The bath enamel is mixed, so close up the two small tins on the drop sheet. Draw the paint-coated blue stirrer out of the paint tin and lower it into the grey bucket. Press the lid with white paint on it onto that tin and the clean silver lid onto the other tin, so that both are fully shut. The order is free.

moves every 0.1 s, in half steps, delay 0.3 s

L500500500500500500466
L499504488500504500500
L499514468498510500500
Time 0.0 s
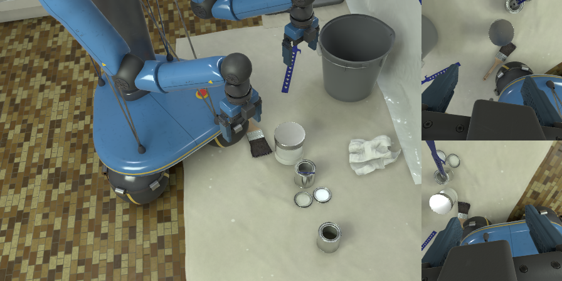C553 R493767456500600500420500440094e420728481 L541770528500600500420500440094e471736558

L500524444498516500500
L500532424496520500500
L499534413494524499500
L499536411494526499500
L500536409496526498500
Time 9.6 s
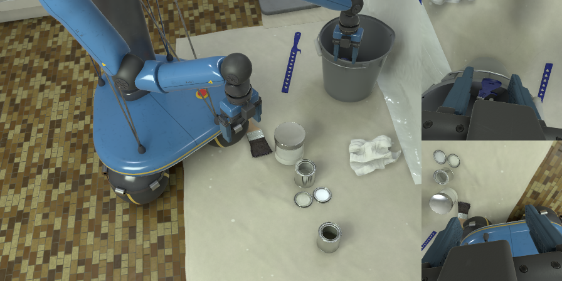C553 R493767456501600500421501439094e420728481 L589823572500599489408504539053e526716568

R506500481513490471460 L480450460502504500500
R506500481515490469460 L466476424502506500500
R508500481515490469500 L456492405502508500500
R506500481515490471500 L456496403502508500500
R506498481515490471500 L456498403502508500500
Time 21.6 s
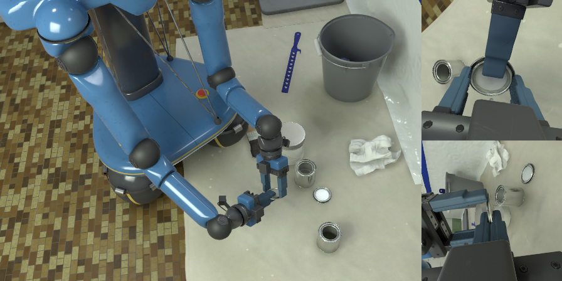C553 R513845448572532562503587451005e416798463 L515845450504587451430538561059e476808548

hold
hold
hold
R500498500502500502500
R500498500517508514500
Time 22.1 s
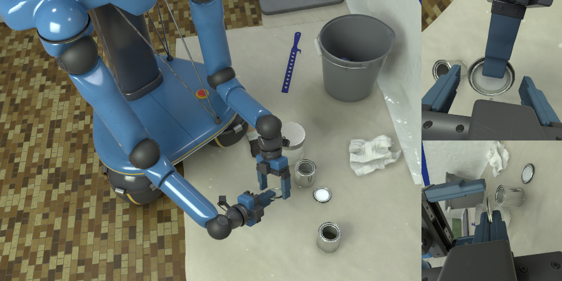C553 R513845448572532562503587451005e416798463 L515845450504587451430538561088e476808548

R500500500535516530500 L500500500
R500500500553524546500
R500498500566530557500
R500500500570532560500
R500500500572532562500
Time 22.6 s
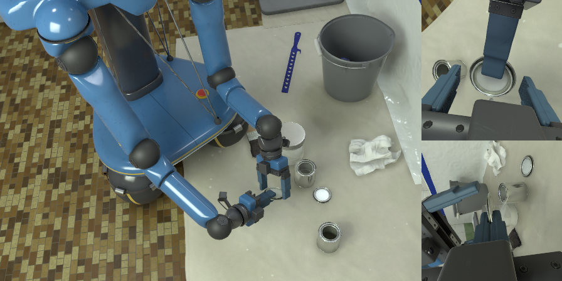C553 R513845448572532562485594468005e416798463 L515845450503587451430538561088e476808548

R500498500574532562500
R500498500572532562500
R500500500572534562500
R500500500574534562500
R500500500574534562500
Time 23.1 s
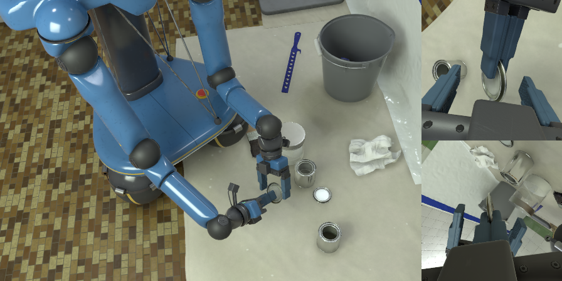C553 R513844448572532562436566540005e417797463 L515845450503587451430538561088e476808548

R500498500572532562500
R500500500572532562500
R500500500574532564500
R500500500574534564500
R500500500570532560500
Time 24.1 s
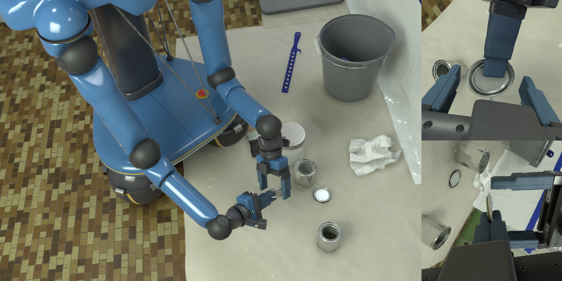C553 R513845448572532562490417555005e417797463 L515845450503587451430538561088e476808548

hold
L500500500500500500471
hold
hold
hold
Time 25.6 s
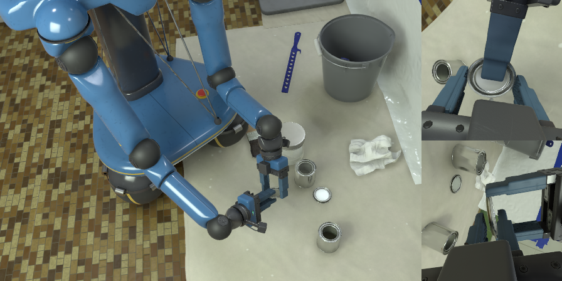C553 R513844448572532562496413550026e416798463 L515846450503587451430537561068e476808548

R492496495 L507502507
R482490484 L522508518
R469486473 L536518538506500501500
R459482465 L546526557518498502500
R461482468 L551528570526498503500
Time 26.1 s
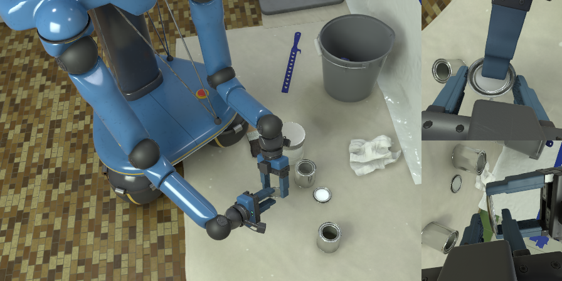C553 R512844447572532562497413550030e416798463 L516846451503587451430537561068e476808549

R471486475 L552530576530498501500
R482490484 L552530576532496501500
L552530576534496504500
L552528576534498504500
R500500500 L550528574532498501500
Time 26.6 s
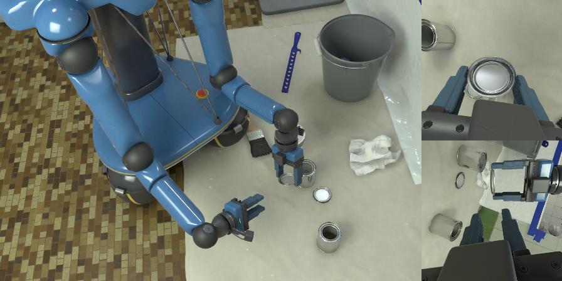C553 R503840439572532561497413550030e411799462 L529853468502595469429523566068e478808549

L543524565526498501500
L531516548520498500500
L519508528512498499500
L509502511506500501500
L502500502502500500500
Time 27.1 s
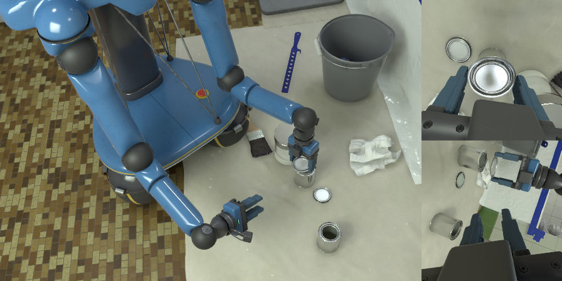C553 R502840439572532562497413550030e411799462 L542861488500600496427503568068e484807545

hold
hold
L504518504
L507536507
L507540507
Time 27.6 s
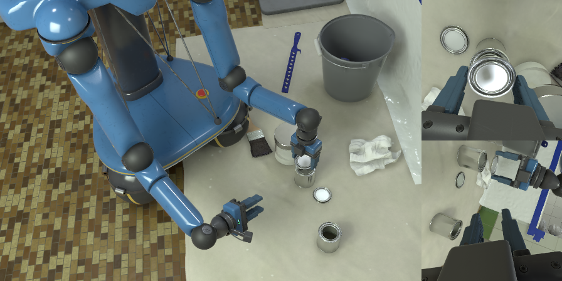C553 R502840439572532562497413550030e411799462 L544862490500600500427500568068e486806544

L507536507
L504530504
L502522500
L500510500
hold
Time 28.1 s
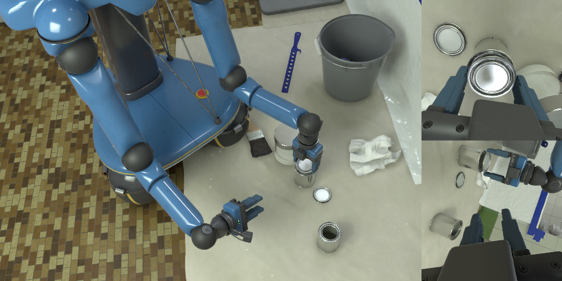C553 R503840439572532562497413550030e411799462 L546871492500600500427500568068e486806544

hold
hold
L500500500500500500511
hold
hold
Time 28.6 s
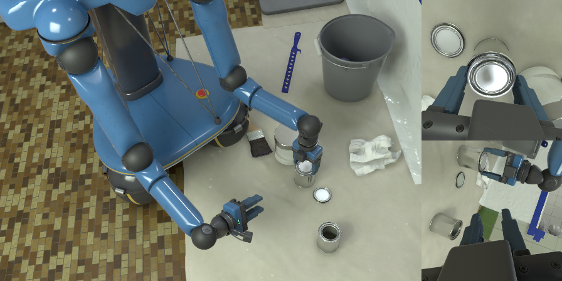C553 R502840439572532562497413550030e411799462 L546873492500600500427500568068e486806544

hold
hold
hold
L500496500
L500488500
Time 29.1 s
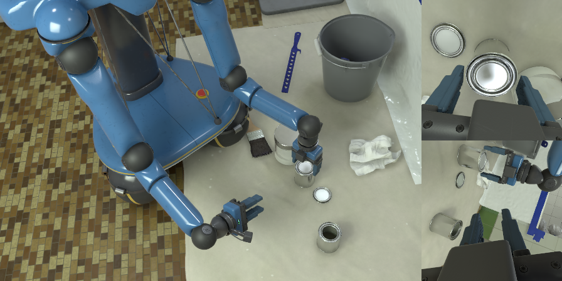C553 R502840439572532562497413550030e411799462 L546873492500600500427500568079e486806544

L500484500
L500488500
hold
hold
hold
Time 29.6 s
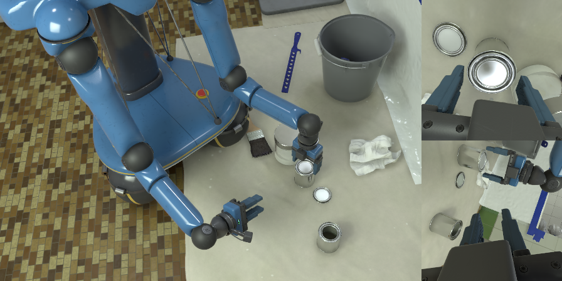C553 R502840439572532562496413550030e411799462 L546871492500600500427500568079e486806544

L500500500500500500461
hold
hold
hold
hold
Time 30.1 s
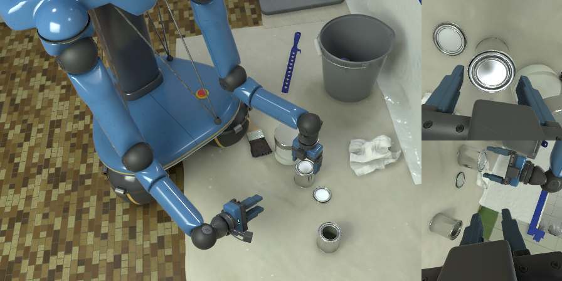C553 R502840439572532562497413550030e411799462 L546870492500600500427500568079e486806544

hold
hold
hold
L498504500
L498512500
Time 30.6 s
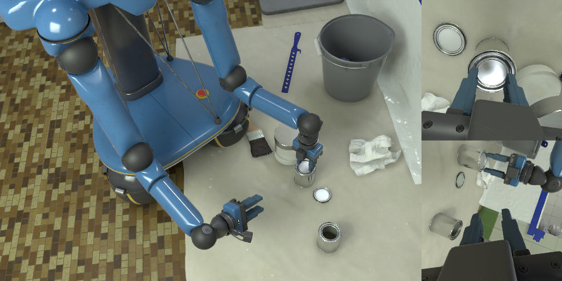C553 R502840439572532562497413550030e411799462 L546870492500600500427500568040e486806544

L496526502
L496540504
L493540505
L493540505
hold
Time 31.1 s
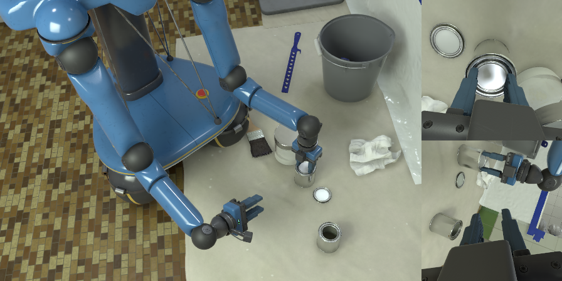C553 R502839439572532562496413550030e411799462 L546873492500600500427500568040e486806544

L493540507
R500502500
L495524506
L498494502
L500470500
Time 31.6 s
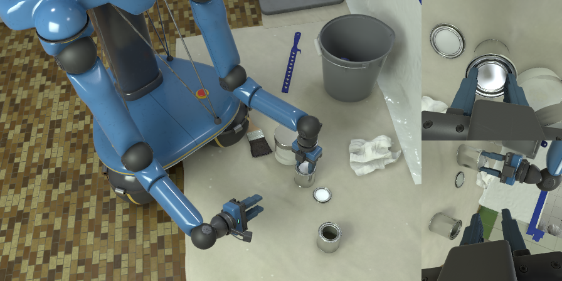C553 R502839439572532562496413550030e411799462 L546874492500600500427500568040e486806544

L502444498
L505450490498496500500
R500500500 L509474475498488500500
L516492465498478500540
L522502462500470500500
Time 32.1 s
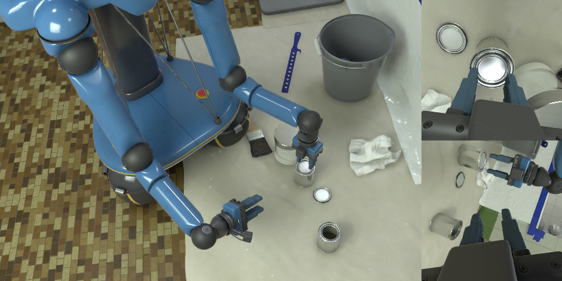C553 R502840439572532562496413550030e411799462 L546866491500600500426500568040e486807545

L524508466500464500500
L525510471500464500500
L525512473500464500500
L525514475500464500500
L524516478500464500500
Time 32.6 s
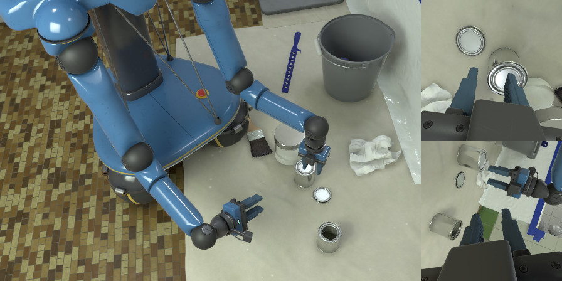C553 R502840439572532562497413550030e411799462 L551865482500600499411500546048e492804538

L524518480500464500500
L520516484500470500500
L515512488500478500500
L511506491500486500500
hold
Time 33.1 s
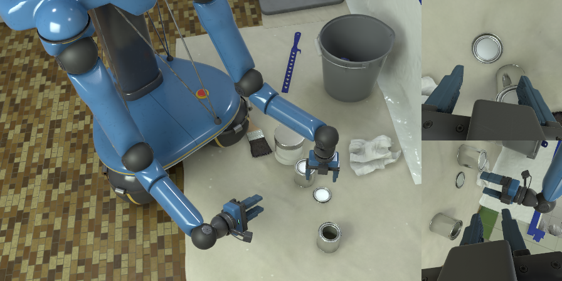C553 R502840439572532562497413550030e411799462 L558870476500600500401500514080e500799531

hold
L500500500500500498500
hold
L498498500500500500500
hold
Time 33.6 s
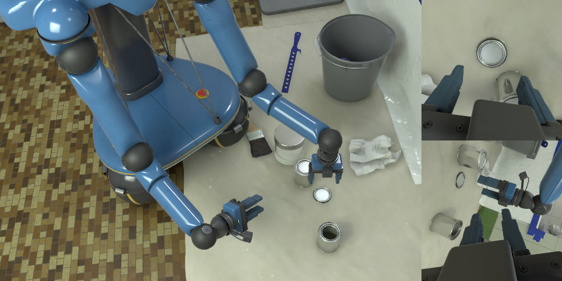C553 R502840439572532562497413550030e411799462 L560871475500600500400500505080e502798528

L500500500
R500504500 L500506500
R500518500e500518500 L500518500e500518500
R500532500e500536502 L500530500e500536500
R500536500e498542502 L500536500e500540500
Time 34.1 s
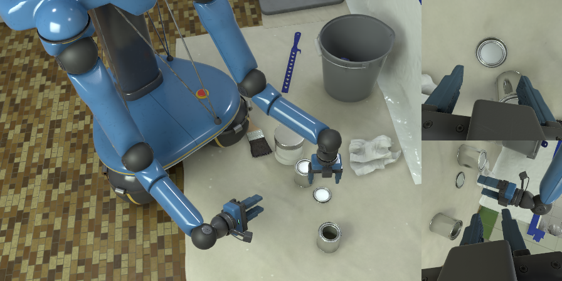C553 R502840439572532562496413550030e411799462 L559871475500600500400500505080e502798528

R500526500e500530500 L500526500e500530500
L500512500
hold
hold
hold
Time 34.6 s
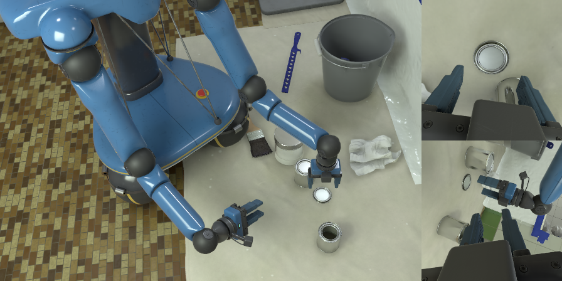C553 R502847439572532562497413550030e411806462 L559879475500600500400500505080e502805528

hold
R500500500 L500522498
L500546496
L500552496
L500546498
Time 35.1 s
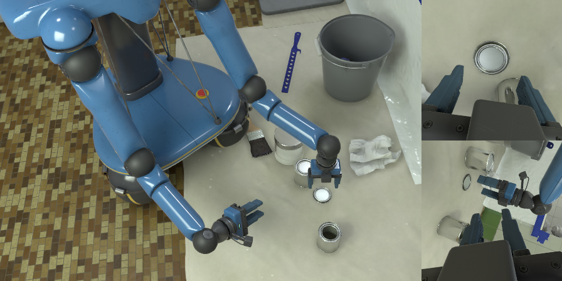C553 R502847439572532562496413550030e411807462 L559879474500600500400500505080e502805528

L500536498
L500528498
L500514498
hold
hold
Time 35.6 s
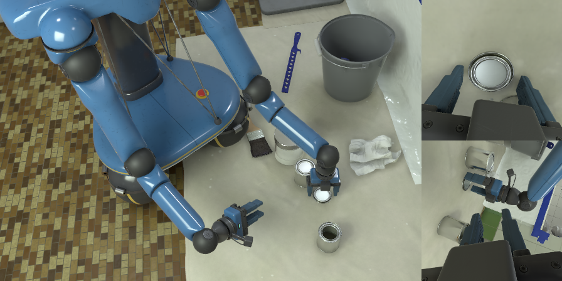C553 R502847439572532562497413550030e411807462 L559892474500600500400500505080e506802525

hold
L500500502500500500466
hold
hold
hold
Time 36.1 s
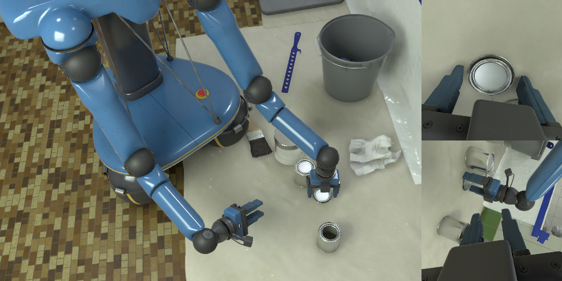C553 R502847439572532562497413550030e411807462 L559893474500600500400500505080e507801524

hold
hold
hold
hold
hold
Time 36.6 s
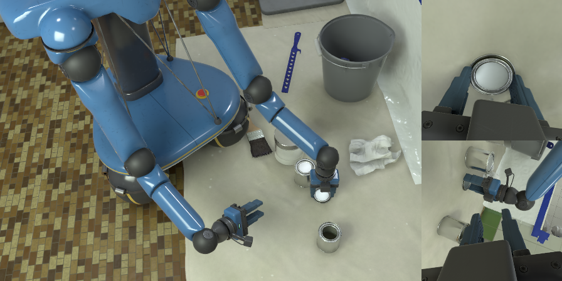C553 R502847439572532562497413550030e411807462 L559893474500600500400500505058e507801524

hold
L500478498
L500454498
L494436497498502500500
L487426493496506500500
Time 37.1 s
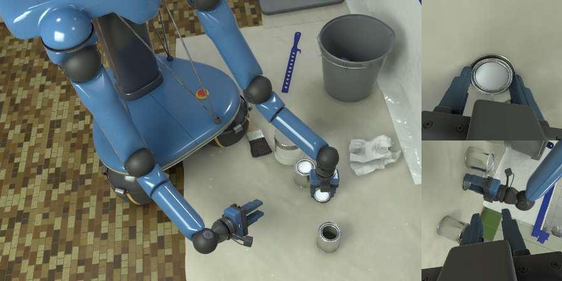C553 R502847439572532562497413550030e411807462 L559893474500600500400500505058e507801524

L473422485492510499500
L460422478490516497500
L451426473486520497500
L445428468484522496500
L443430466482522496500
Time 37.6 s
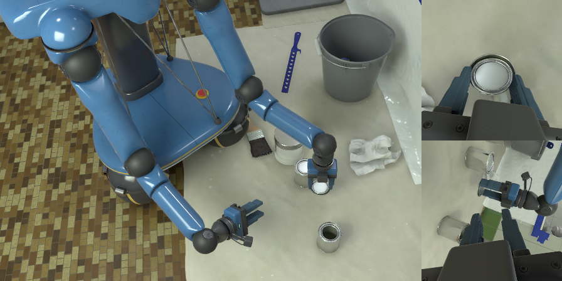C553 R502847439572532562496413550030e411807462 L555873471501600495401502511058e499807530

R502496500 L443430466482524498500
R512484499504494504500 L441428466484524498500
R524468499509486509500 L443428466484524496500
R537450496513480511500 L445432468484522496500
R546440499515478514500 L447436470484520496500
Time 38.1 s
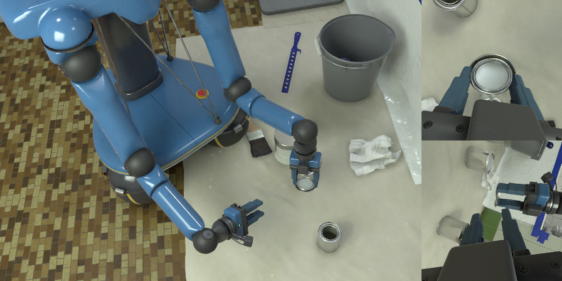C553 R503847439571532562497413549030e411806462 L540853463503598480405509531058e490811535

R551444510515478514500 L458448475486516499500
R554458524513480511500 L470464483492512499500
R550482540507488507500 L485482490496506500500
R541504551504494504500 L496494498
R531514550
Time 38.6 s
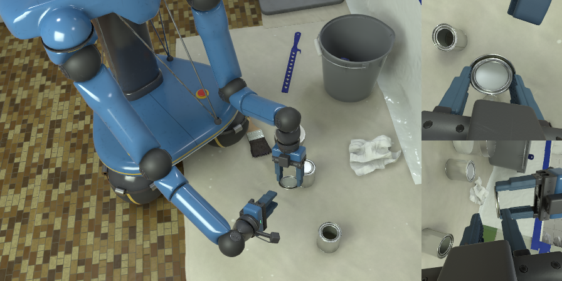C553 R515833440554530578499407537030e427793449 L527837455501594466413517545058e485812536

R524512539
R514510522
hold
hold
hold
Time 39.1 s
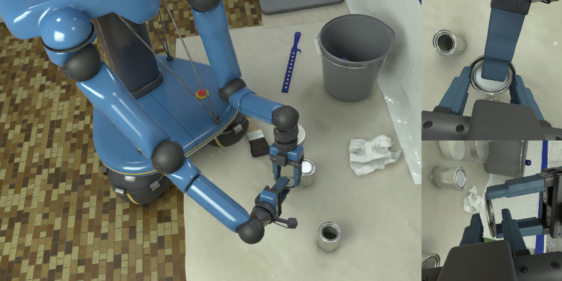C553 R524834452550530582500406534030e438785450 L525835454501594465413518547058e485812536

R498500500500500500470
hold
hold
hold
hold
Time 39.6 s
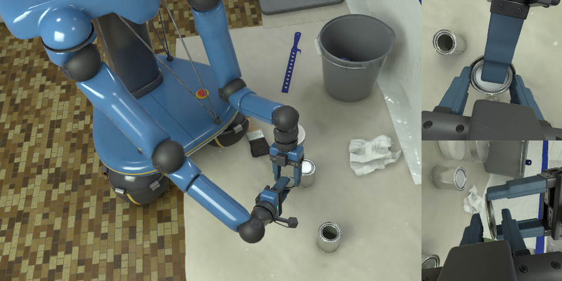C553 R524835452550530582500406534030e438785450 L525835454501594465413518547058e485812536

hold
hold
hold
L500500500500500500530
hold
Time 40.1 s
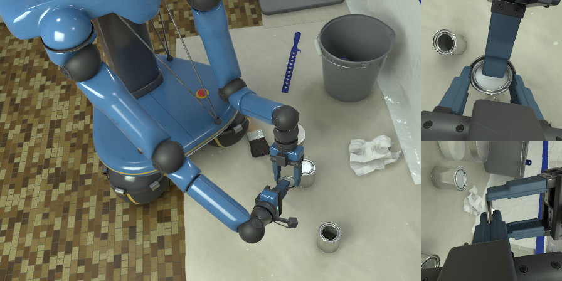C553 R524835452550530582500406534005e438785450 L525835454501594465413518547058e485812536

hold
hold
hold
hold
R502498500493496489500
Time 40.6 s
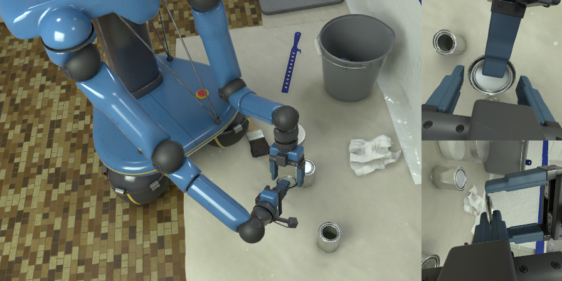C553 R524835452550530582500406534005e438785450 L525835454501594465413518547086e485812536

R502498500481490472500 L500498500
R500500500469482450500
R498500500459476431500
R500498500452472420500
R500500500448470418500
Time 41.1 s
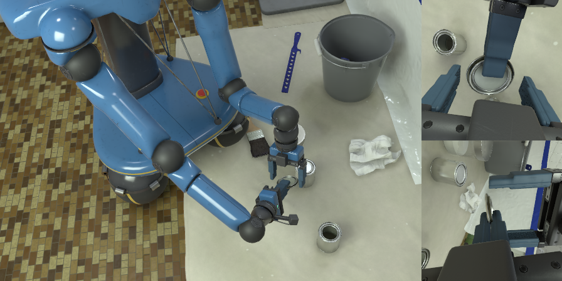C553 R524834452550530581483411543005e438786450 L525835454501594465413518547088e485812536

R500500500448470418500
R500500500450470418500
R500498500450470418500
R500498500448470418500
R500500500448468418500
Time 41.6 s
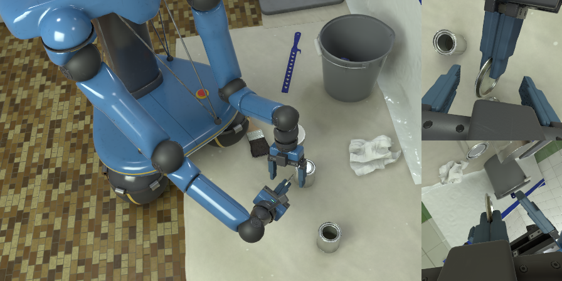C553 R524835452550530581422475558005e437786451 L525835454501594465413518547088e485812536

R500500500448468418500
R500498500448470418500
R500500500450470418500
R500500500450470418500
R500498500449470416500
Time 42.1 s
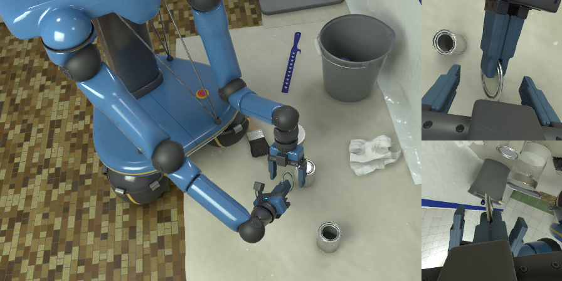C553 R524835452550530581425562523005e438786450 L525835454501594465413518547088e485812536

R500500500454472425500
R500500500464478442500
R500490498476486463500 L500492496
R501478492490494483500 L501478490496502502500
R503464486 L502462484489502505500
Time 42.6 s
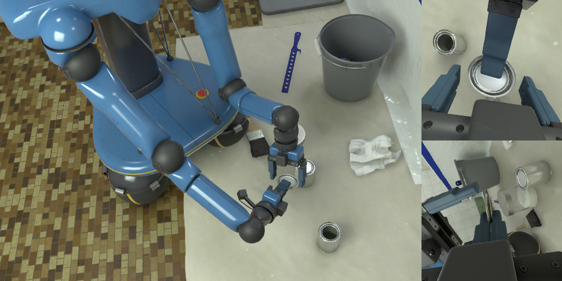C553 R524835452550530581488595473005e438786450 L525835454501594465413518547088e485812536

R504452482 L502450478483504510500
R504450480 L501448476476506514500
R504456482 L500454478472506515500
R501466488 L500464484472506515500
R501478492 L501474490477504512500
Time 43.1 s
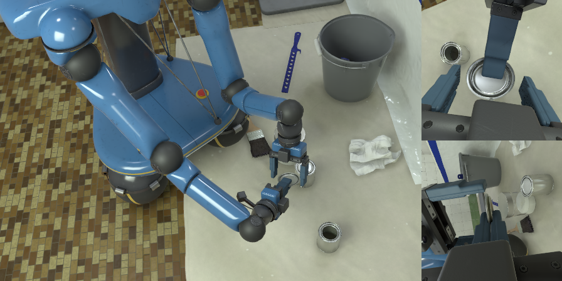C553 R525826449550530581501594465005e436787450 L526826450495590456414518547088e488811534

R500490496 L500486496485502508500
hold
hold
L498498496
L495498493500500500470
